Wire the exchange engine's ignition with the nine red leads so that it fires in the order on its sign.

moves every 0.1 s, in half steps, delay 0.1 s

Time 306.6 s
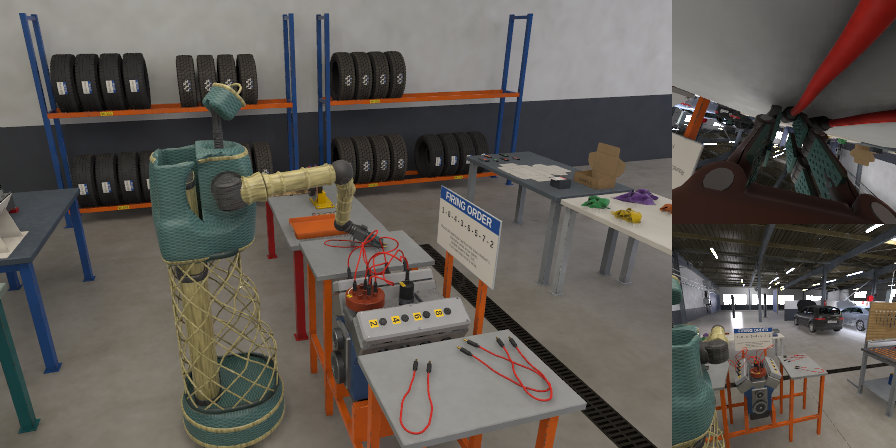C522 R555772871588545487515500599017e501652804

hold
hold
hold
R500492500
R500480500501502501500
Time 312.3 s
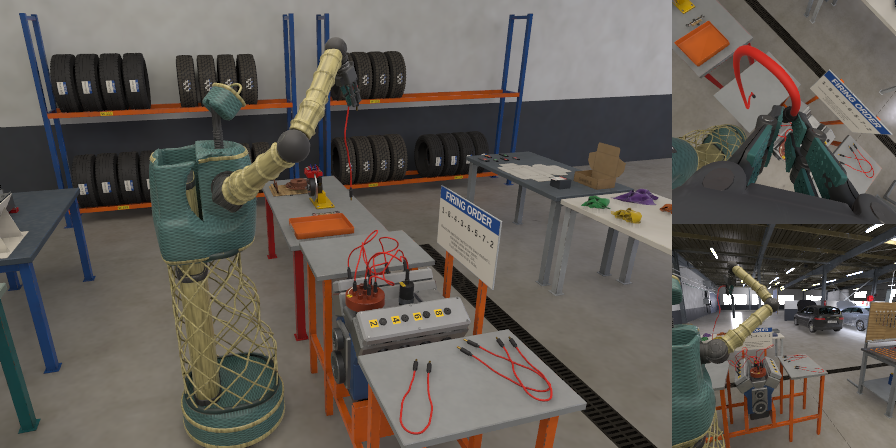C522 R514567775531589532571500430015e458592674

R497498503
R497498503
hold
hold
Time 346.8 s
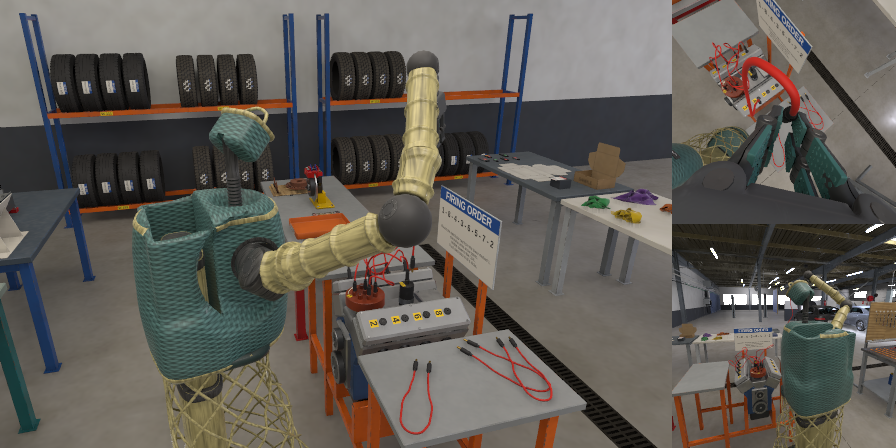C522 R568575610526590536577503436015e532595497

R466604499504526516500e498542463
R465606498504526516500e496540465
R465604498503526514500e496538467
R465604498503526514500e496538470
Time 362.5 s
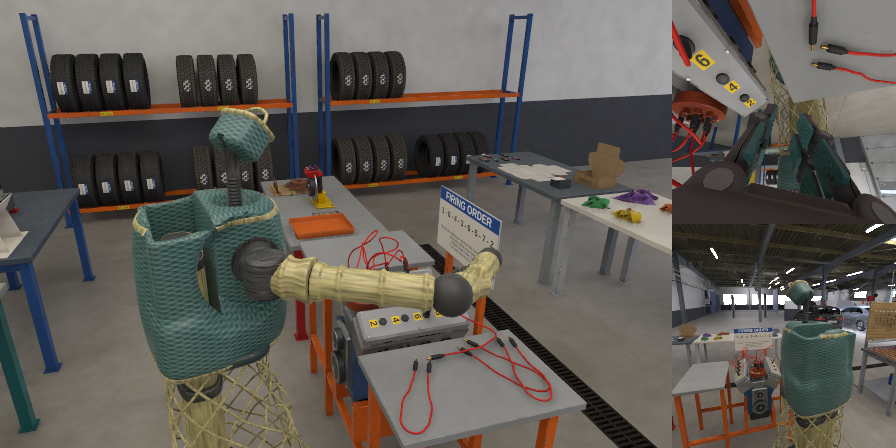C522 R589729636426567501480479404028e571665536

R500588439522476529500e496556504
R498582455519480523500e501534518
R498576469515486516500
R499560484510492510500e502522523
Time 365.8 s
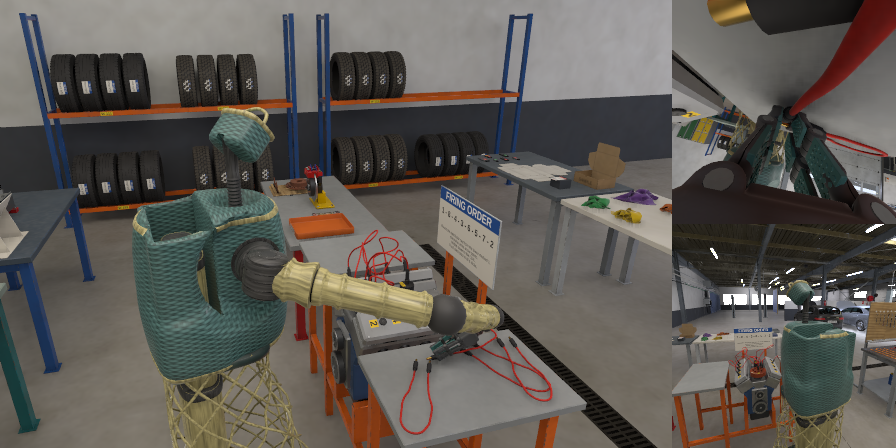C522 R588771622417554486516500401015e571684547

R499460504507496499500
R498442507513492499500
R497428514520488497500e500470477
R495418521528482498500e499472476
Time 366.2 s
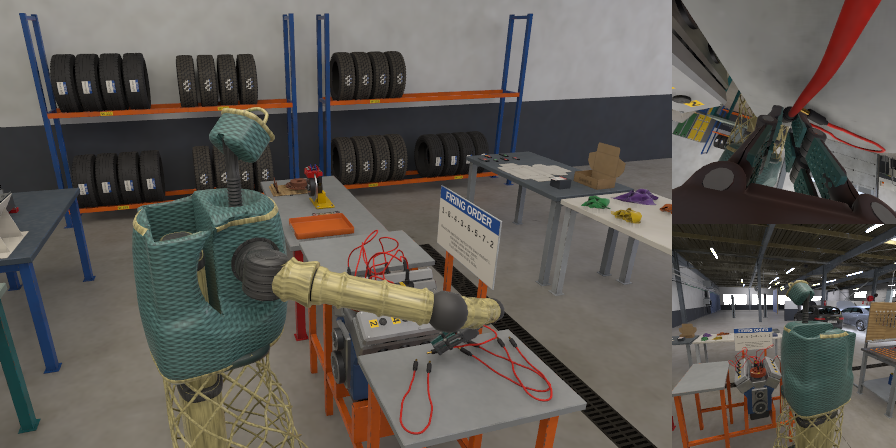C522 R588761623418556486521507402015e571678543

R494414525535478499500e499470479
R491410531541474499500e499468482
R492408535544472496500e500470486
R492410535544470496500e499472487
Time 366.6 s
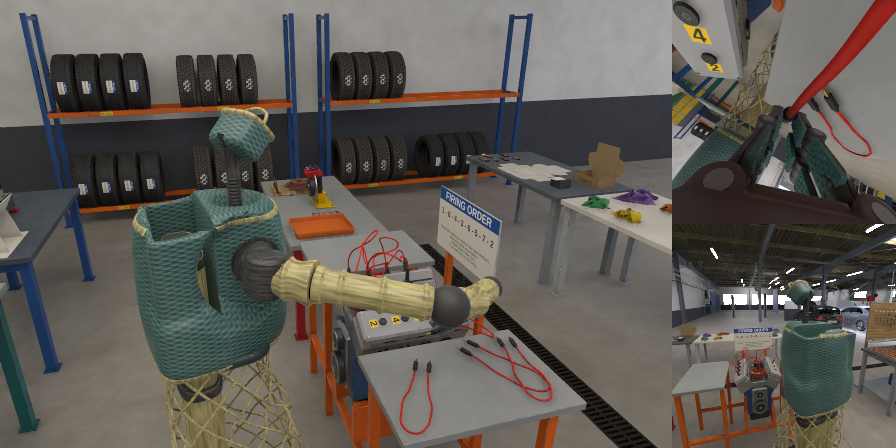C522 R587743629422561489538532413015e571671539

R491410534544470496500e500476492
R492410535544470496500e500468494
R491412534541470496500e503448503
R491412534540468495500
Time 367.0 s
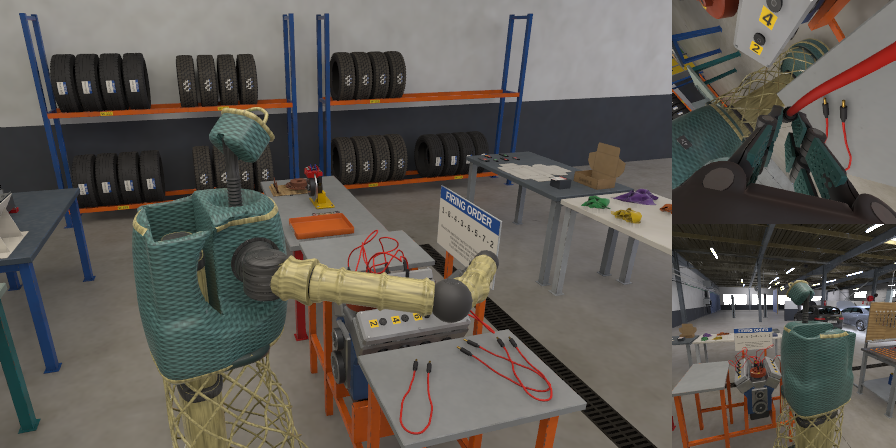C522 R585723637426567493556555438015e571663538

R491412534540468492500
R491414537540468492500
R489420541540466492500e501484510
R489430549540464492500e504492521
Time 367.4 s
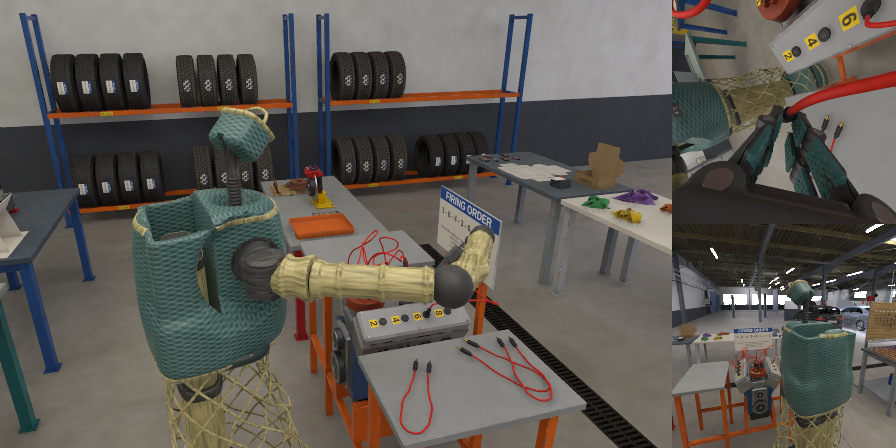C522 R584707643431572496570564468015e571657539

R485446562538464494500e507494535
R482460573537464492500e508498545
R479476585537464492500e509504558
R479484590536464491500e509510564
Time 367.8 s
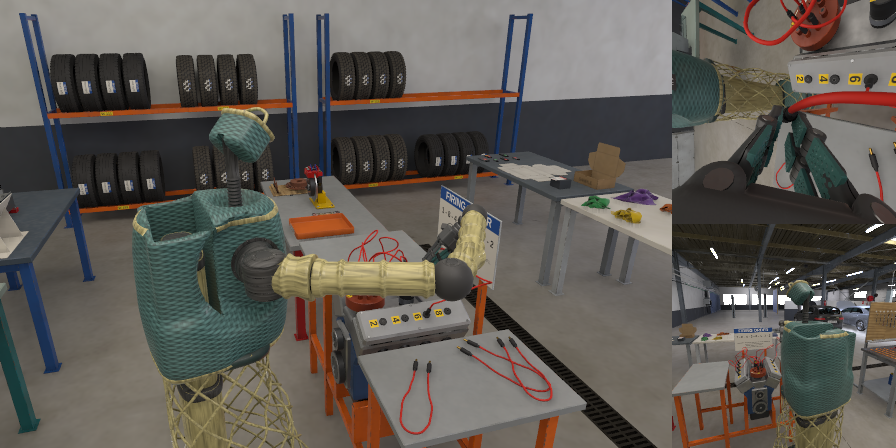C522 R580694658437578499577563512015e573655550

R477488589534464489500e507512565
R476488590536462488500
R476490590534462489500
R476486593533462488500e500506569
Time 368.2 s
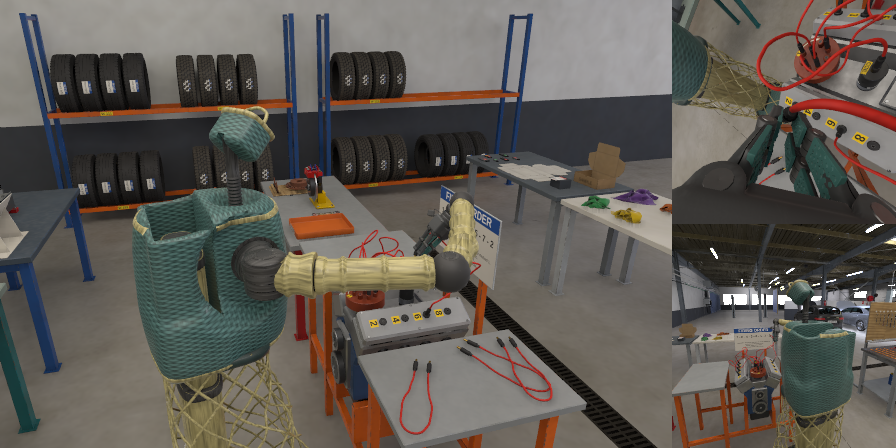C522 R576692675442581502574551543015e574657560

R476488593533462488500e499506574
R476492593533460488500e496508571
R479496590531460486500e495508575
R476506587530462485500e493510571
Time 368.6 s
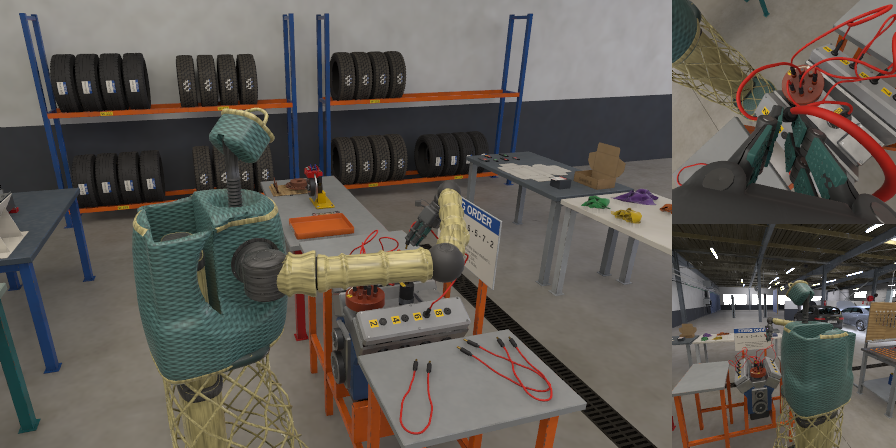C522 R572689695448585506560532574015e574658577

R472524575527468488500e494516554
R471540559521472490500e495524541
R468560539514480492500e495536527
R464572526510486493500e497540511
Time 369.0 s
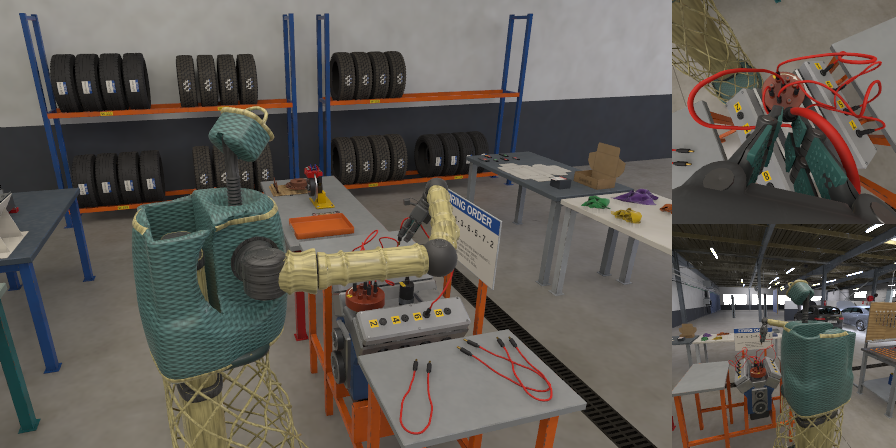C522 R565695712454588510539510592015e572663591

R459582518507490496500e497548503
R457586513506494497500e497550500
R459588512504494499500e496550501
R460586511504494499500e496544501
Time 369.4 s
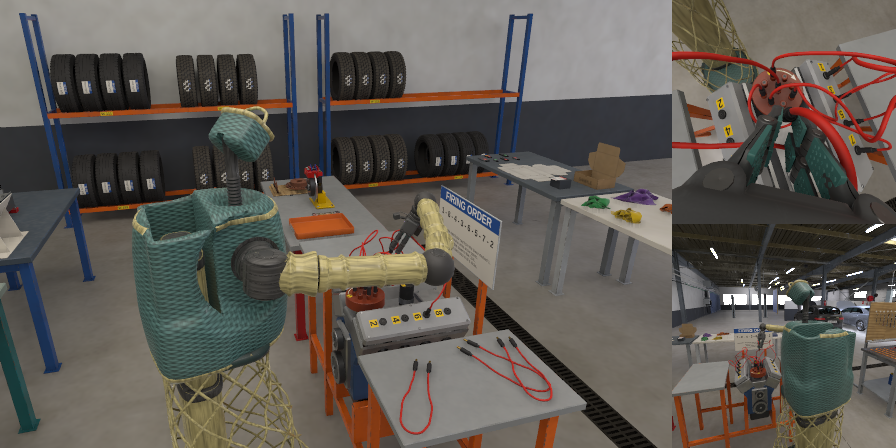C522 R557713716456589511533505594015e571673592

R460586511504494499500e494544503
R462580509506494497500e493546504
R464572509e493540504
R472560508503496497500e494528506
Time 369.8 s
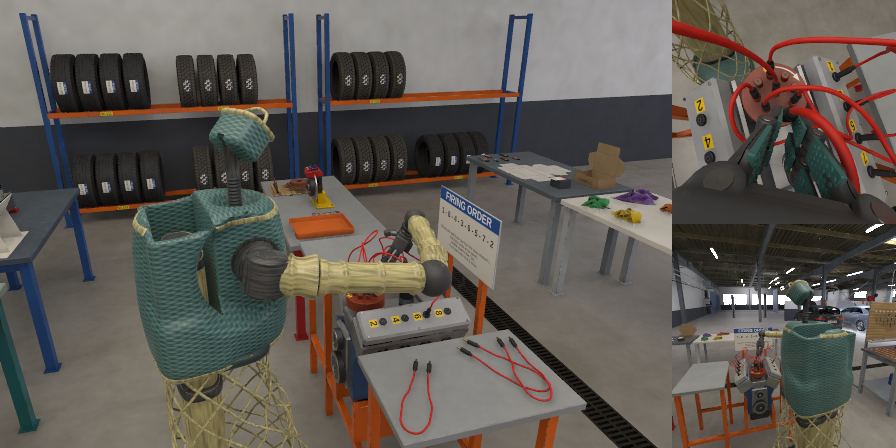C522 R550730718456589511529502596015e570681592

R480542505e496522504
R489524503501498499500
R493512501
hold
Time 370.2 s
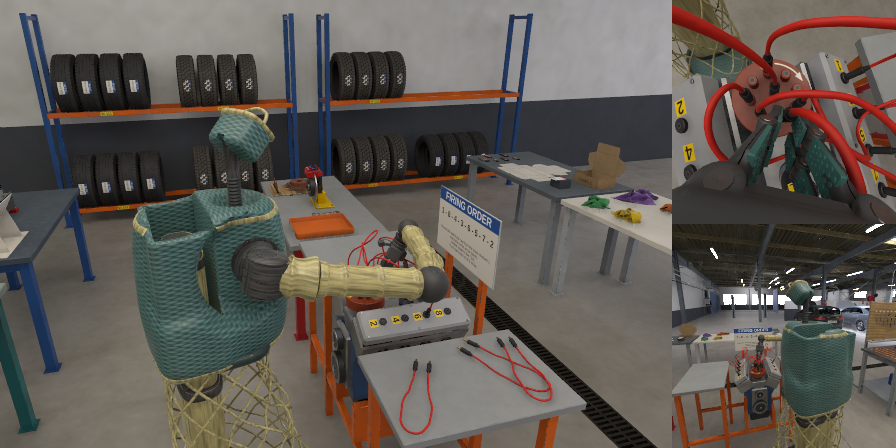C522 R545740719457590512527500596015e569686593

hold
hold
hold
hold
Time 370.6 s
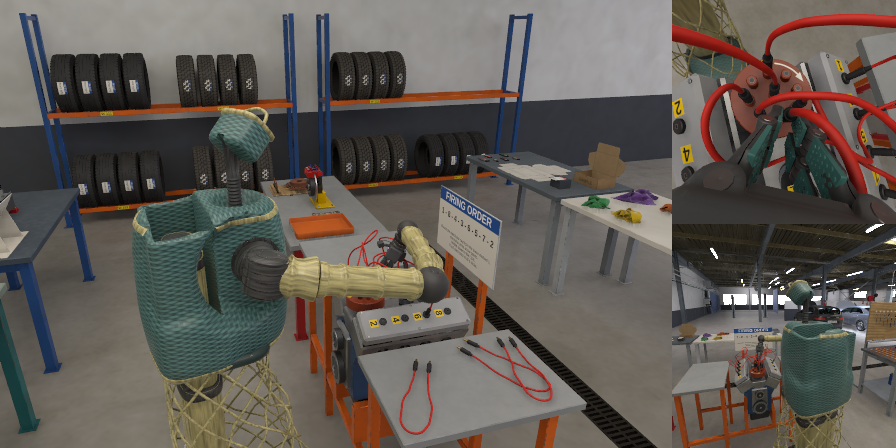C522 R545740719457590512527500596015e569686593

hold
hold
R500508500
R500518497
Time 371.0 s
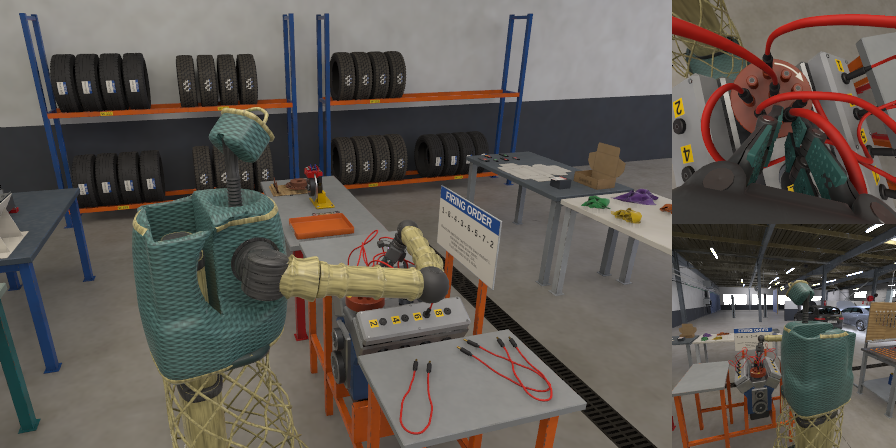C522 R545740719457590512527500596015e569686593

R500524497
R501526499
R500524500e497512500
R500520500e497512500
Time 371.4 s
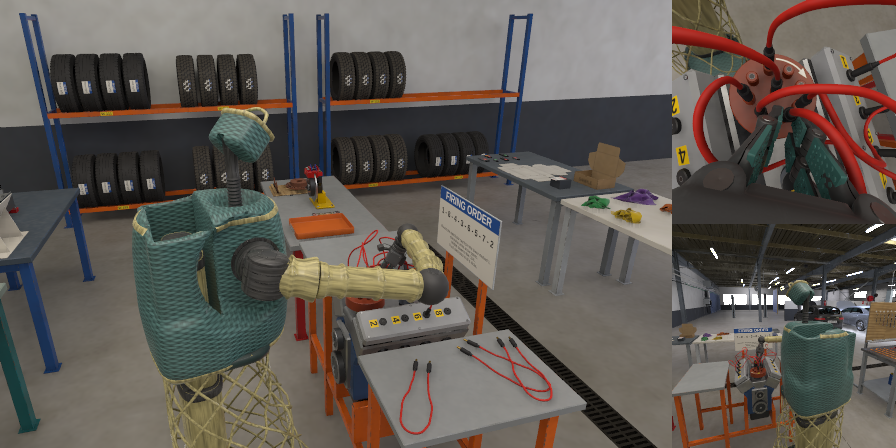C522 R545745719457590512527500596015e569687593

R499514501499498499500e497508503
R497508500e497508503
R496504501
R496504501
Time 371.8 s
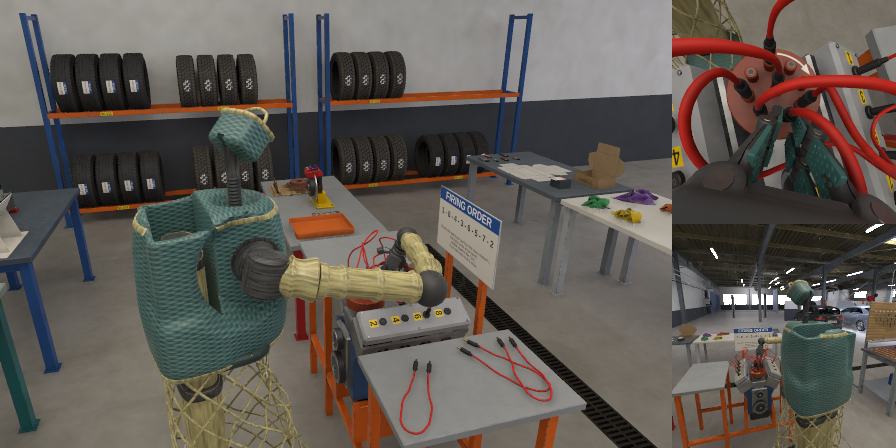C522 R545748719458590511526500596015e568690593

R496506501
R497506500
R500510500
R500512500
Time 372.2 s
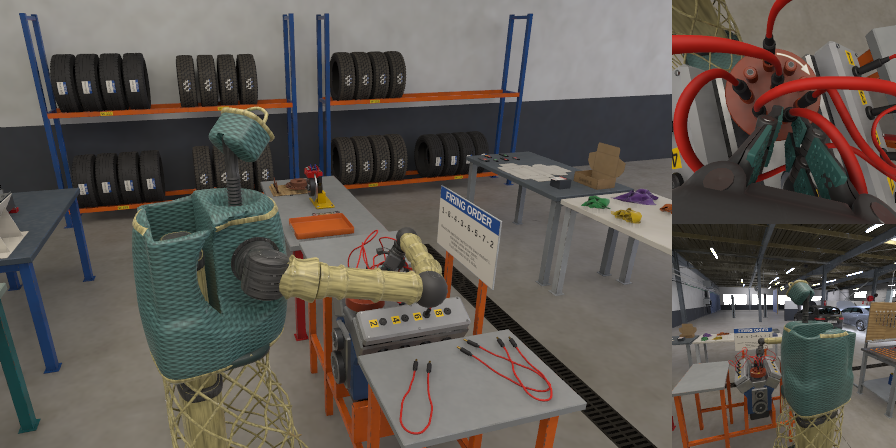C522 R545748719458590512526500596015e568690593

R500512500
hold
hold
hold
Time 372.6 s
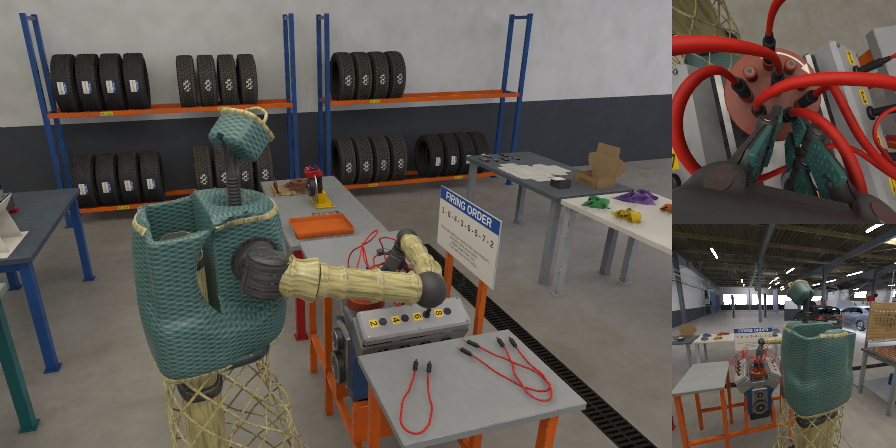C522 R545749719457590512526500596015e568690593

R499520499499510499500
R497532497499520499500
R496536496500524500500
R497536497e499518484
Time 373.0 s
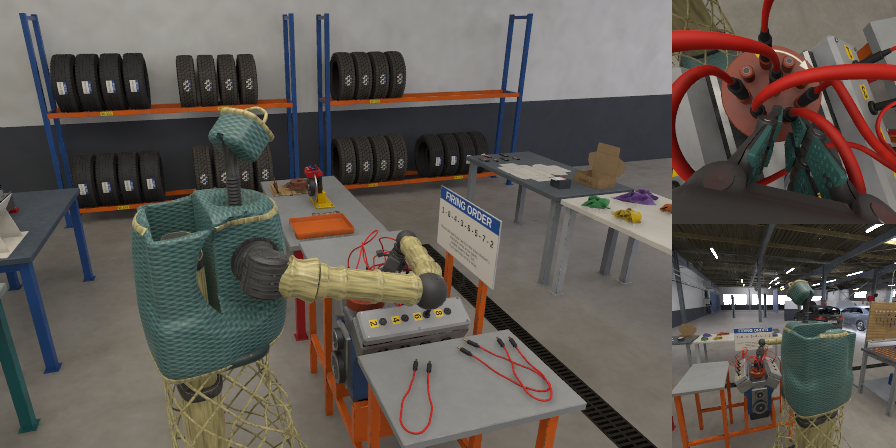C522 R545751719458590515533500594015e568691591

R499540504497474497500e490518530
R500544511496444496500e483512563
R497544506494488497500e493512521
R494544494496540496500e505516462
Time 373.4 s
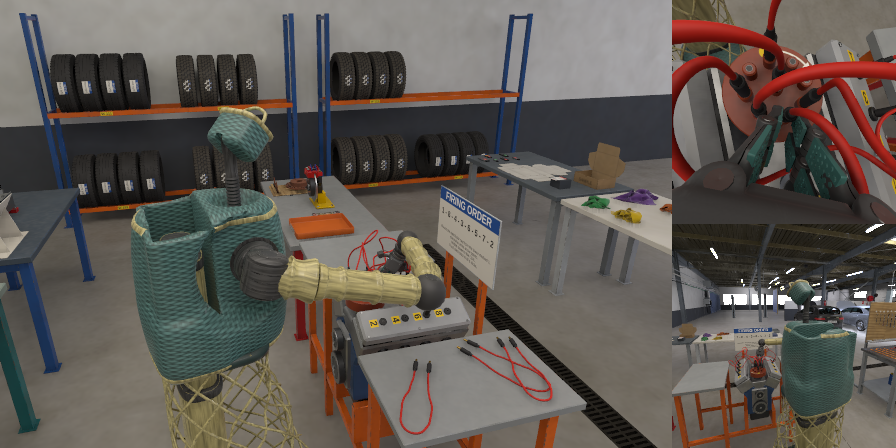C522 R545751719455589510520499598015e567692595

R496538496500510494500e500512489
R500536506497460494500e488506545
R499536504493488496500e494506514
R496534493496538496500e506508460
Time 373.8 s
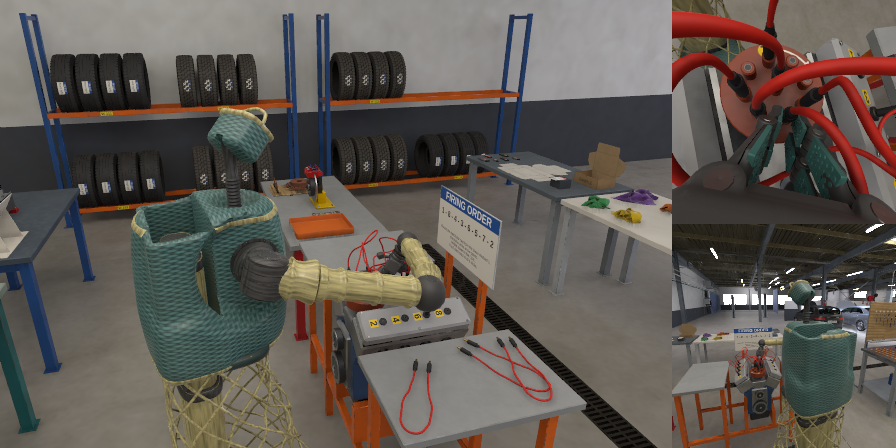C522 R545753719455589510520499598015e567693596

R499534496500512494500e500510489
R503534506496462496500e488504548
R499534504493488496500e495502518
R496534493496540496500e508506456
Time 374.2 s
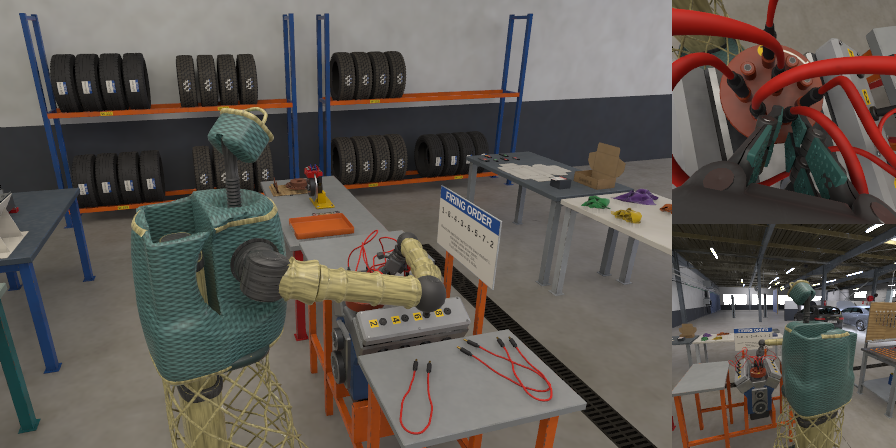C522 R545753719454589508518500598015e567693595

R499534493500532494500e505510468
R503532500496490496500e494506517
R501520504493476496500
R500508503
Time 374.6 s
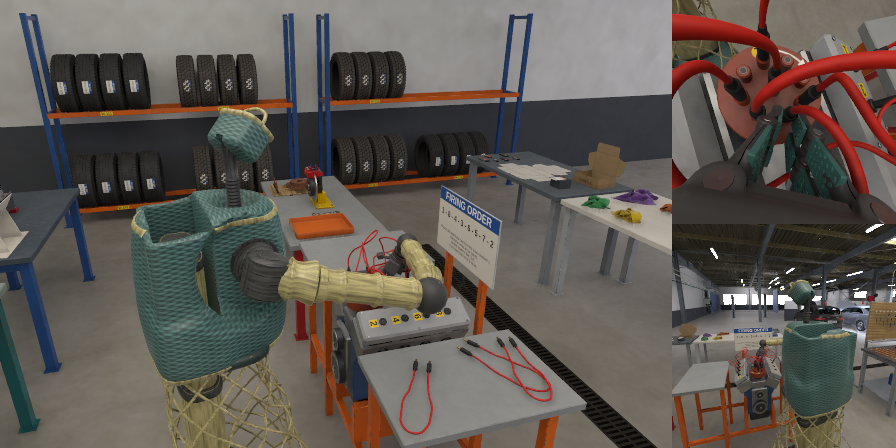C522 R544753719456588516531499595015e568693592

R500500500
R501494499
R501492499
hold
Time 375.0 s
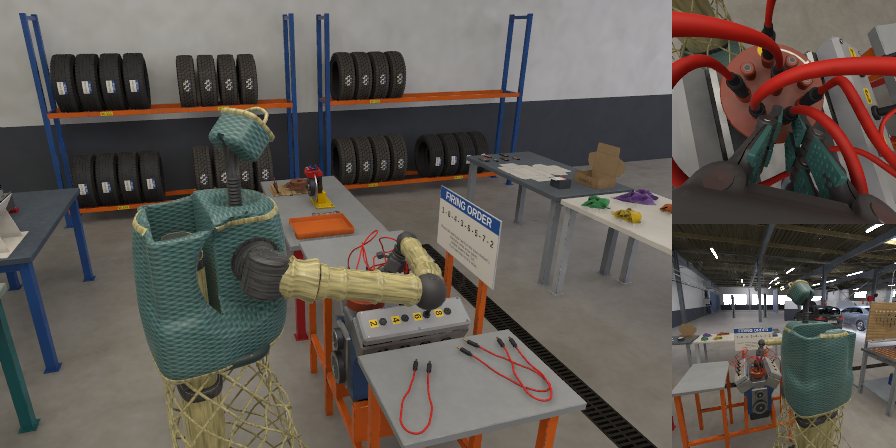C522 R544753719457589512527500596015e568692593

hold
hold
R501492499
hold
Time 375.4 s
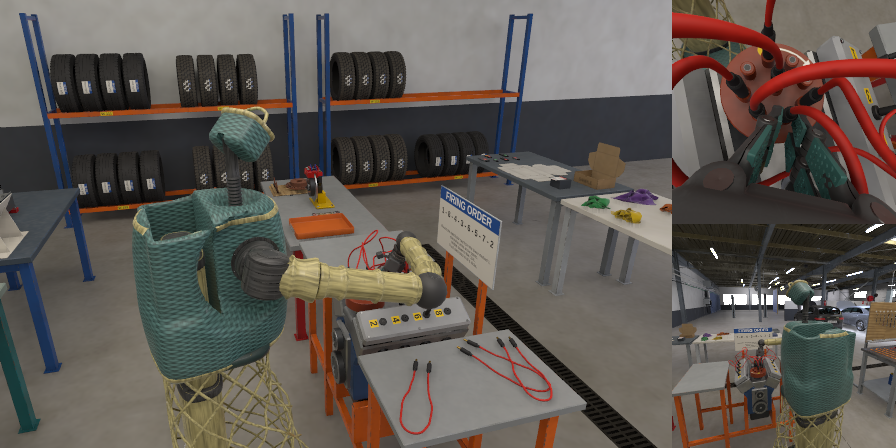C522 R544753719457590512527500596015e568691593

hold
hold
R501492499499500499513
hold
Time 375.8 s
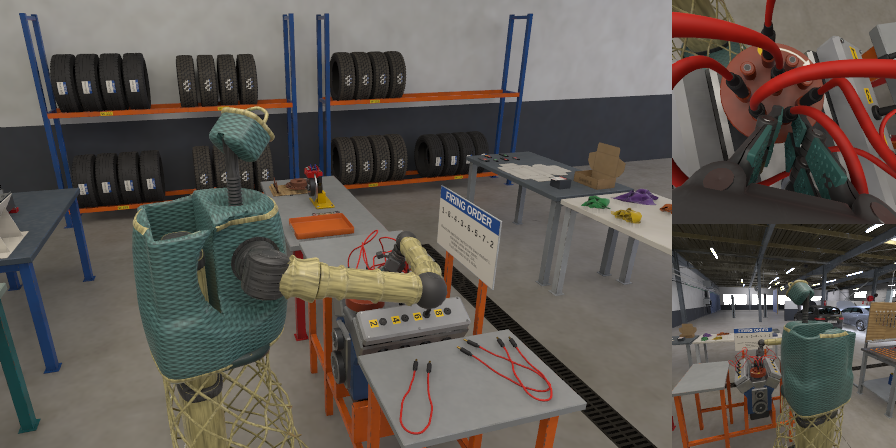C522 R544752719458590512527500596017e568691593

hold
hold
hold
hold
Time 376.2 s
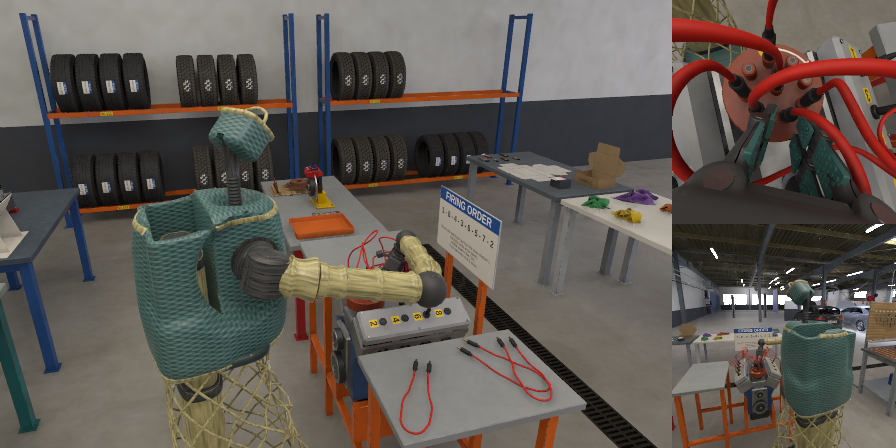C522 R545751719458590512527500596028e568690593

hold
hold
hold
hold
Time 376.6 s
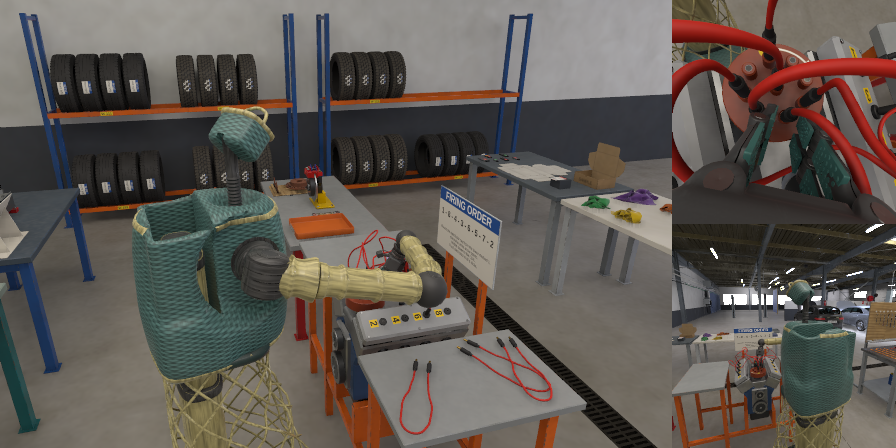C522 R545751719458590511527500596028e568690593

hold
R503492500
R509480497e501498496
R518462496
R527446493
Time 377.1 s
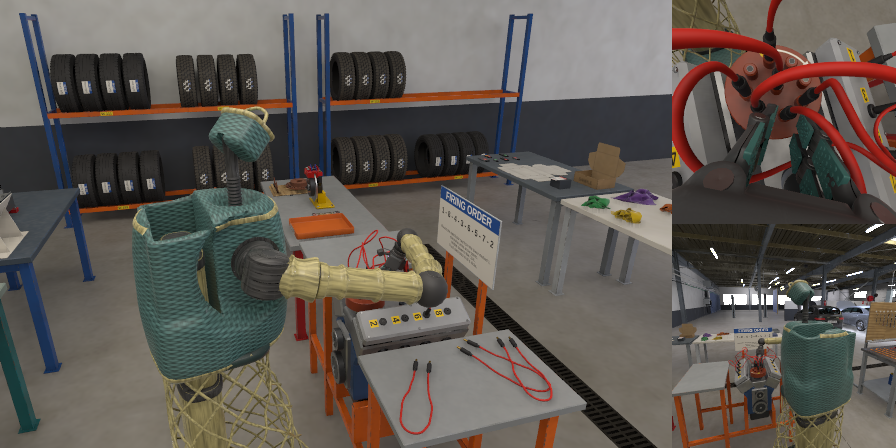C522 R546749718458590512526500596028e568690593

R536426491e510462490
R541414488e510458490
R543410489e509456492
R541410491e507454493
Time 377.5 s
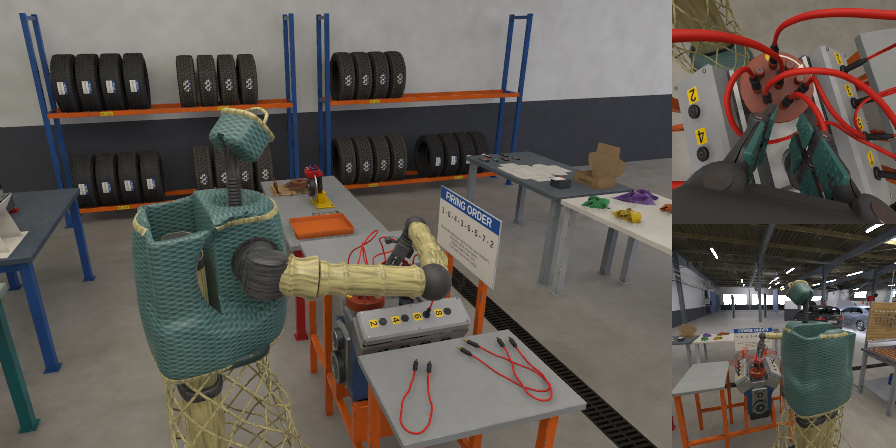C522 R555730716458590512527500596028e571680590

R541410491e506456494
R543412489e506452494
R537422489e504458496
R530436491e503466500
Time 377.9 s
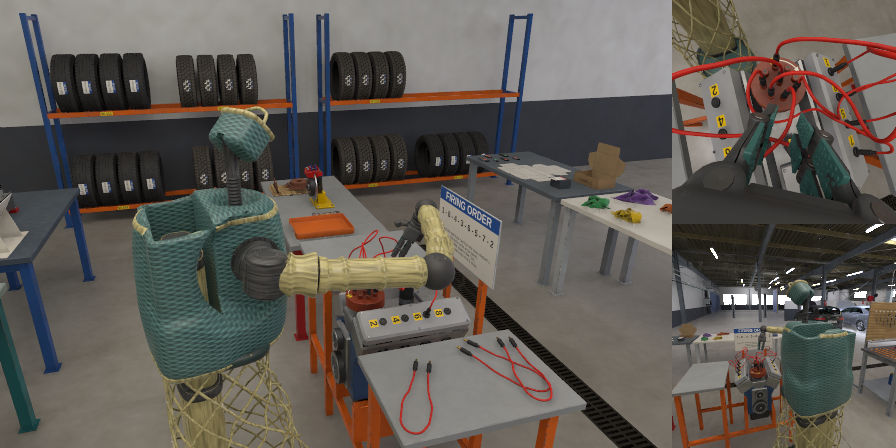C522 R564711714458590512527500596028e572670589

R520458495
R511476497
R506488500
hold
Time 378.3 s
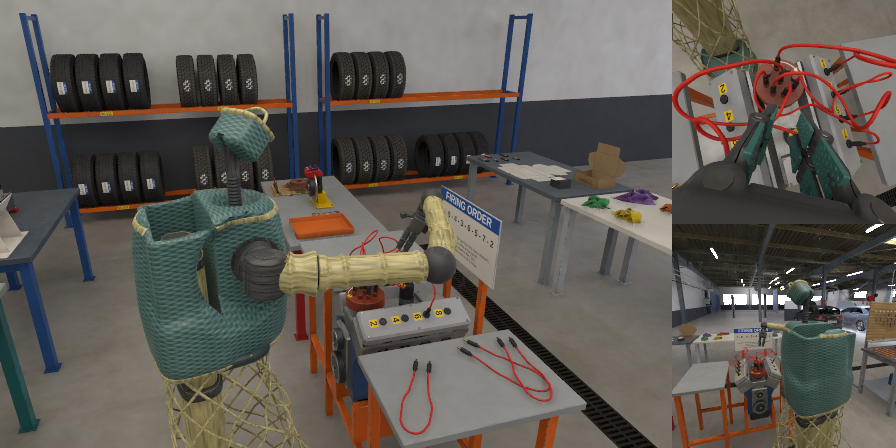C522 R567705713458590512527500596028e572667589

hold
hold
hold
R499492496497504500500
R499484490494508503500
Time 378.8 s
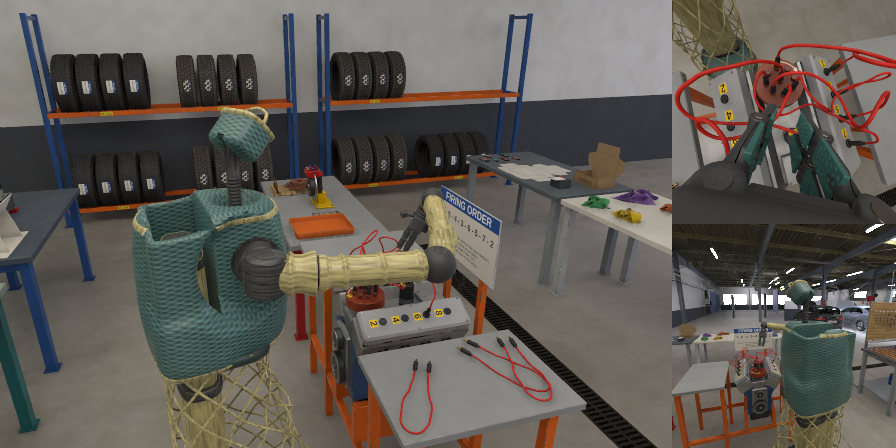C522 R567704713458590511527500596028e572666589

R497470480490516504500
R495458472484526504500e506476477
R492444463480534505500e503466472
R489438455476540507500e505458468
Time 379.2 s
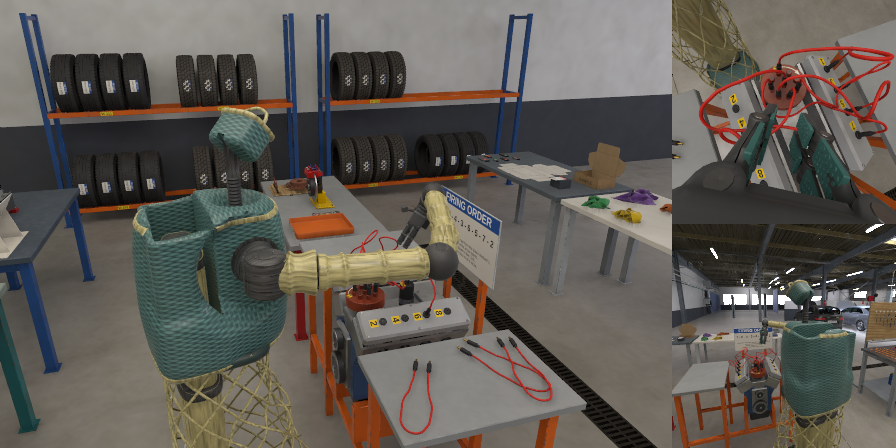C522 R566697708457590510541510591028e573662586

R490442446472542508500e503458460
R488454439470544507500e502460451
R488472431470544507500e502470445
R488480425472542505500e501470435
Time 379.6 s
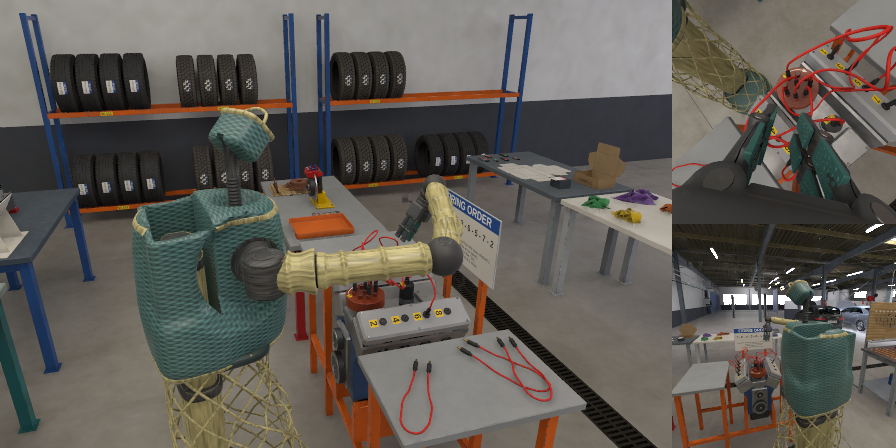C522 R563685694455589506569530566028e574652574

R484494421470542507500e500478431
R483500416470544507500e497480422
R483504413470544507500e496484424
R486502411469546505500e493484421
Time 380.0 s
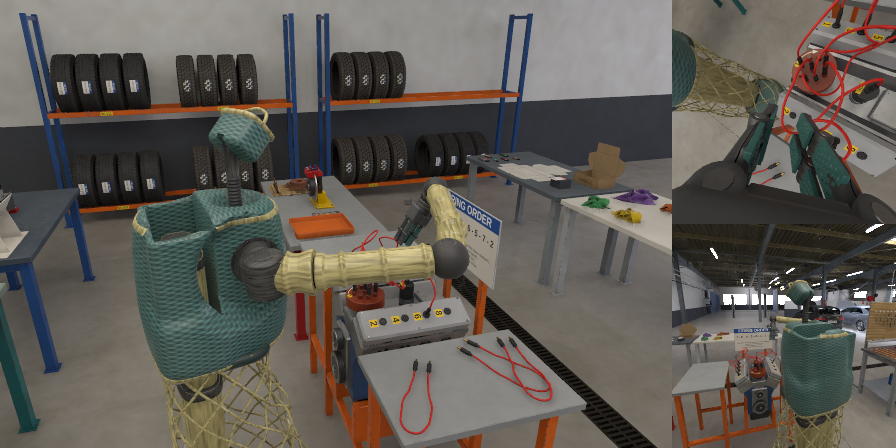C522 R560685679453588502582543537028e574648562

R484502412467544504500e490482423
R483504413469544502500e487484423
R483504413469544502500e484482423
R484502415469542502500e483484428
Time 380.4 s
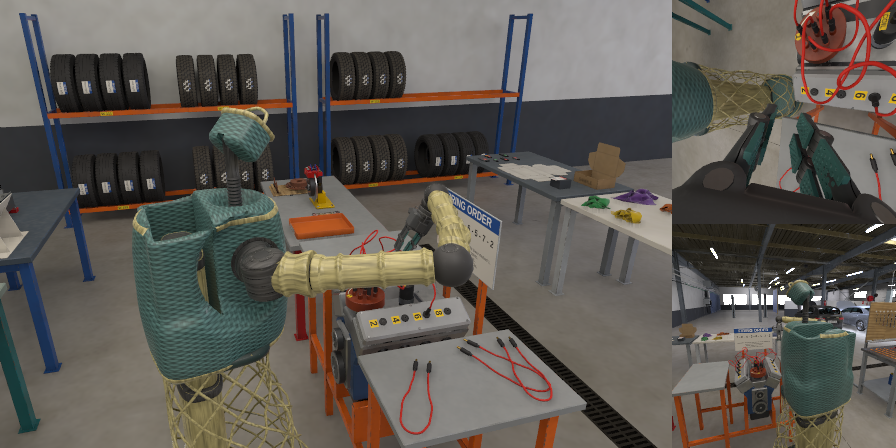C522 R557685660451587499587549498028e571645545

R484502415469542502500
R484504415467542501500
R483502413466542502500
R483500413467542501500e473488429
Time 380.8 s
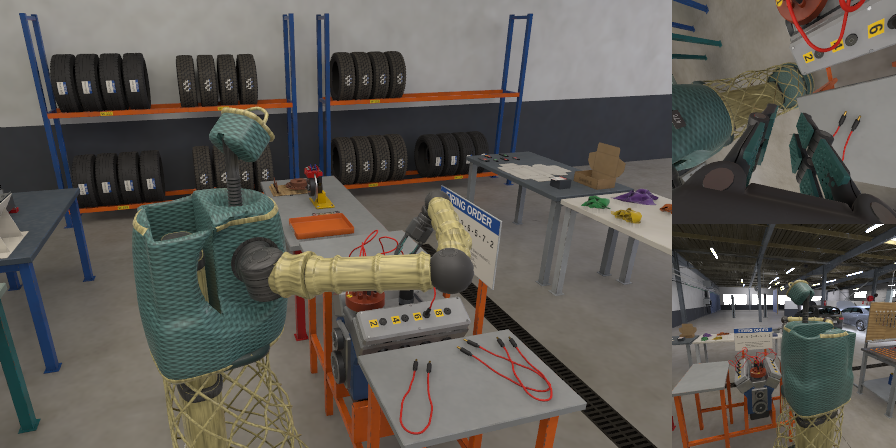C522 R553686639449586494578543455028e566639525

R486500416469542500500e471494430
R486502416467542501500e470492434
R484500415466540499500e467490434
R483500413466542497500e463494430
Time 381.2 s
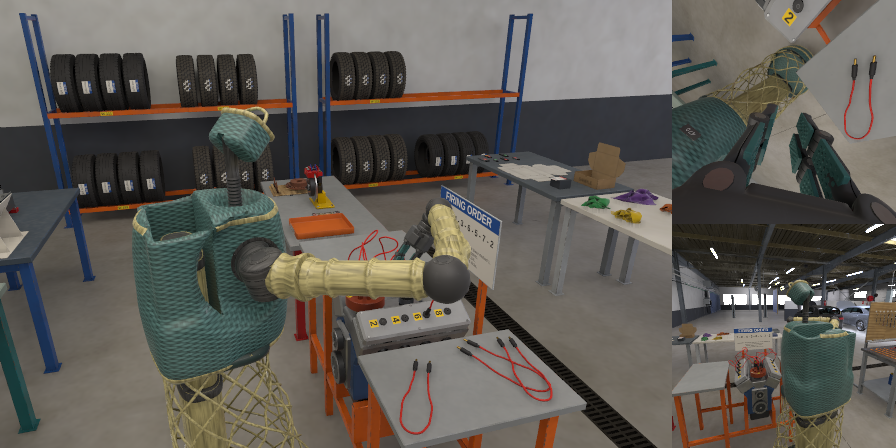C522 R550686621447584490559529425028e559638509

R483500416466542497500e461496432
R484500418467540498500e461496437
R487500429470534498500e466500444
R490500446476526498500e474504459
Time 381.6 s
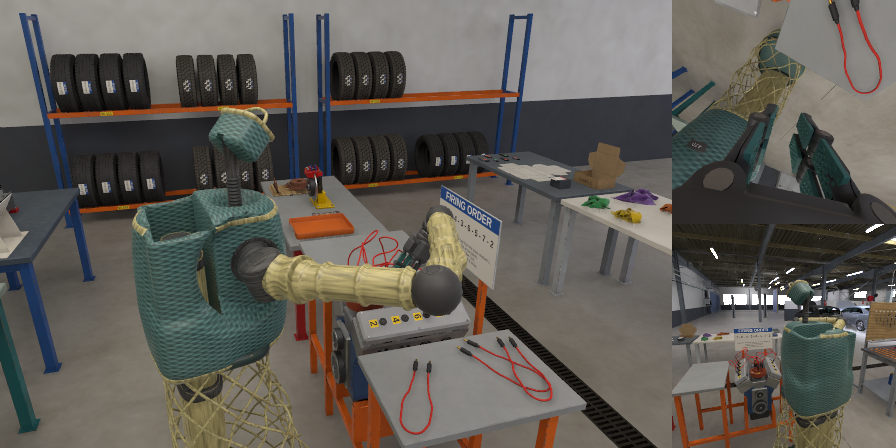C522 R546686603445583487534508406028e550637495

R492502466484516498500
R496502482490510498500
R497500491
hold
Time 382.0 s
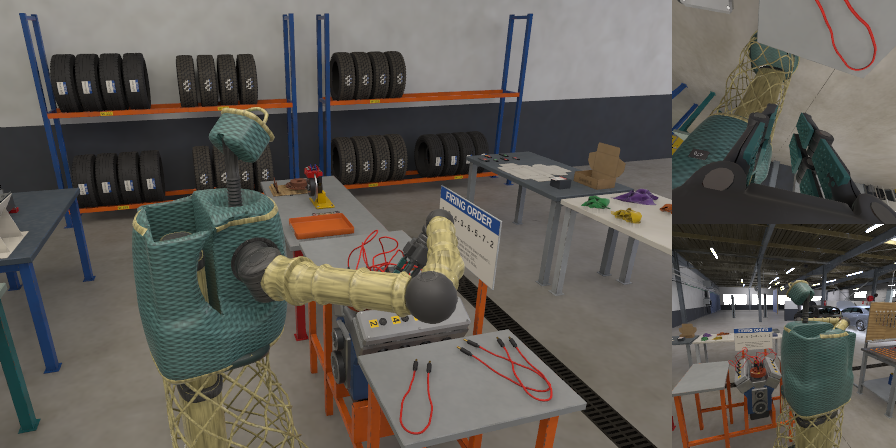C522 R545686598445582486525500403028e548638491

R500500500
hold
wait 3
R500502506500502503500
R500504511500504508500
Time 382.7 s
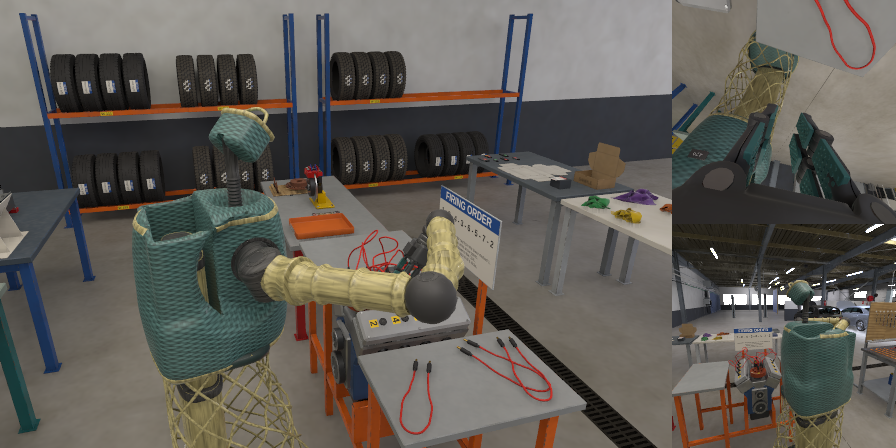C522 R545686598445582485526500403028e548638491

R501508518500506514500e511496517
R504510524500508520500e514492523
R505512531500510523500e517492526
R506516538500516525500e518494530
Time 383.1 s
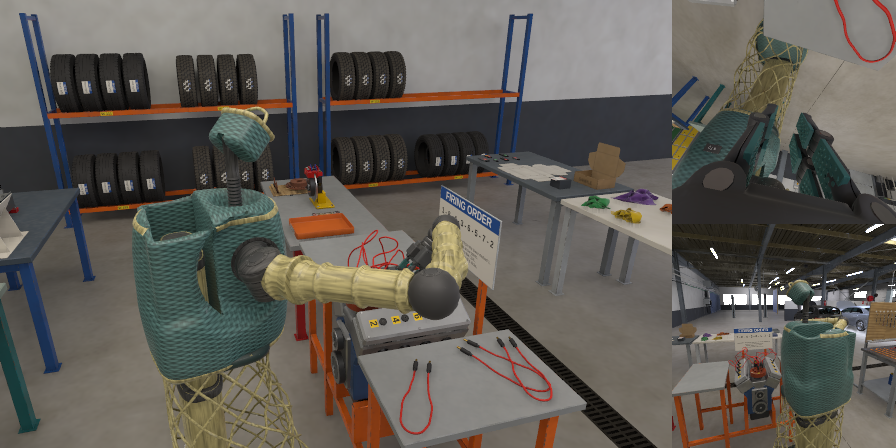C522 R546689603433573489519503402028e551637496

R512520544498520530500e521490536
R520524550499524534500e525492546
R530526557498526535500e526492547
R539530563498532535500e527492554
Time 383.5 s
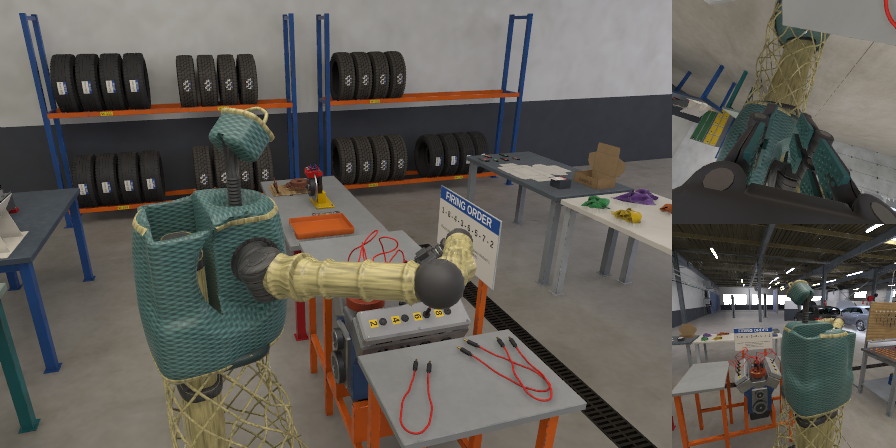C522 R549693612418557499505505400028e554635502

R549534564497538534500e526490556
R561540566494542531500e526492558
R574546565493546527500e525492560
R588552565493550524500e524492565
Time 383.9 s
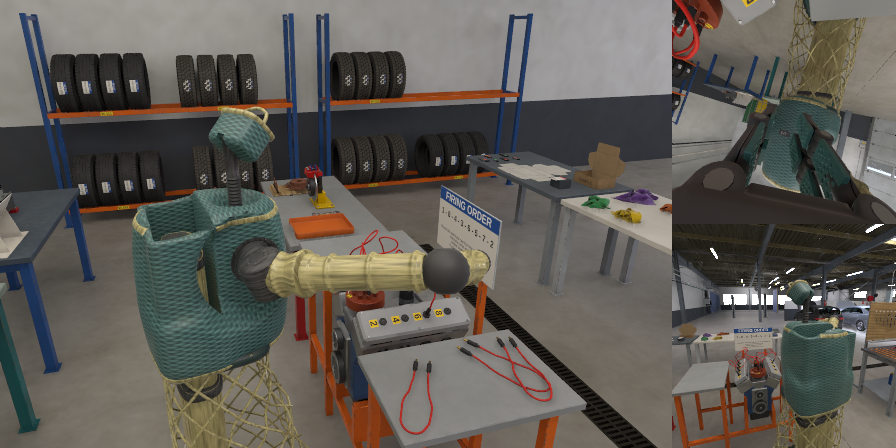C522 R564702627409534525472498404028e562633518

R602556560491552520500e523492567
R614560551491554514500e520492567
R624560544491554508500e517492567
R631558535490554504500e515492564
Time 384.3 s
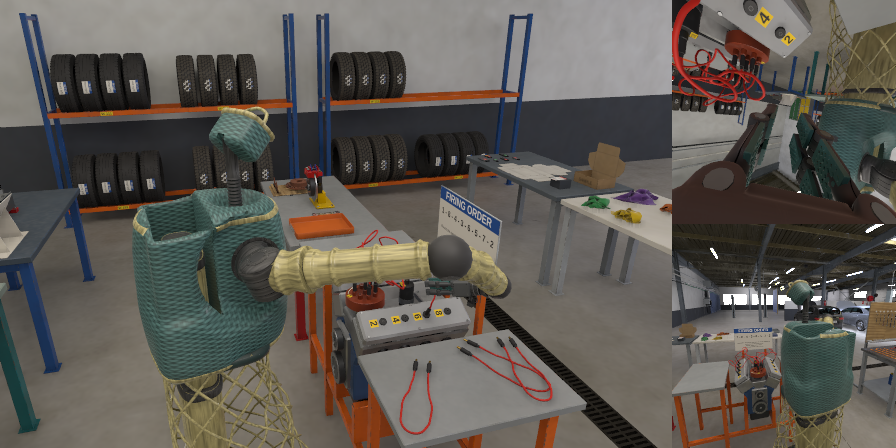C522 R588714638422525557439487422028e567632534

R638554525487552498500e515492567
R641546516489552494500e512492561
R640536509490548490500e508490560
R636526502490544487500e505490557
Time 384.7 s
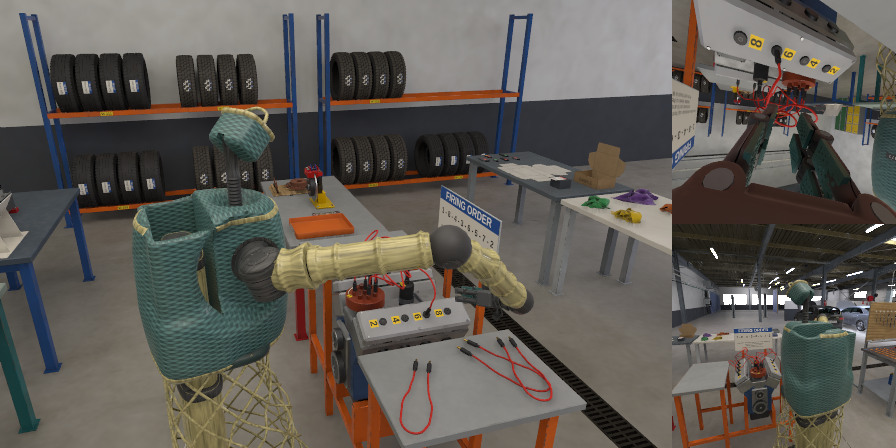C522 R615723642444531577417483446028e569631545

R630516499490542487500e503492552
R620506498492538486500e502492545
R610496496493534484500e502492542
R596490496495528483500e501492538
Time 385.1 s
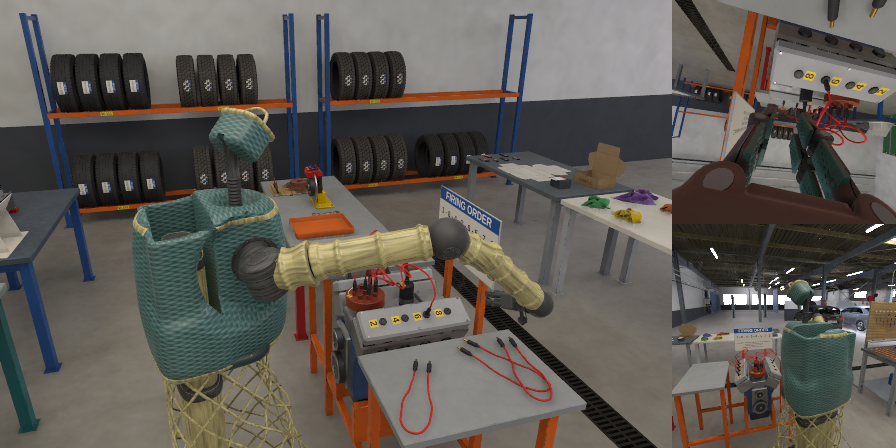C522 R643726641470540587405489473028e570630557

R582488496495524486500e501494535
R567486497496520487500e501494527
R551488498499514490500e497496520
R534490498499510493500e500498514
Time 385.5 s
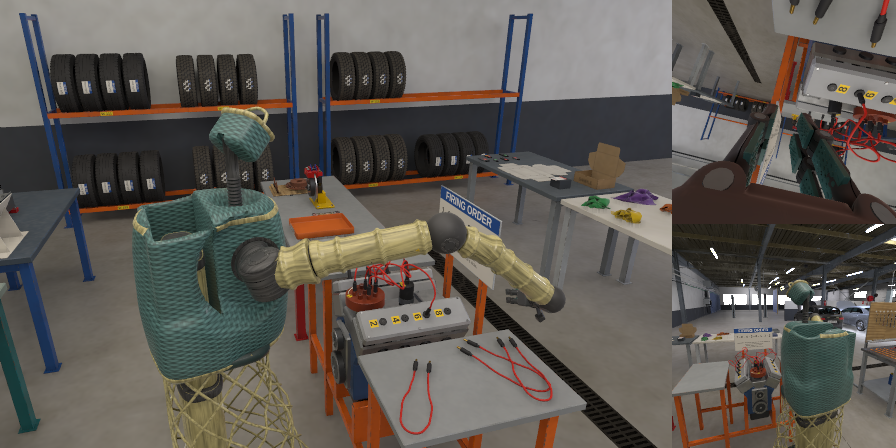C522 R660723640488545589401498488028e570630565

R517494500499506496500
hold
hold
hold
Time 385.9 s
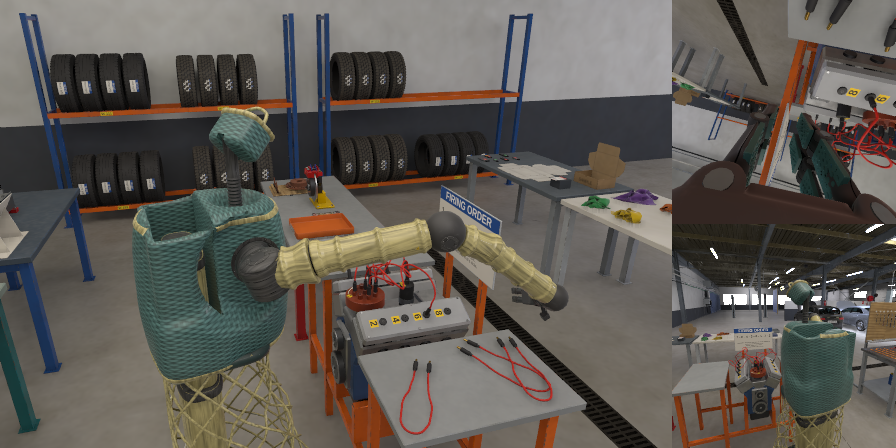C522 R663722640492545589400500492028e570629566

hold
R500508500
R500520500
R499538501
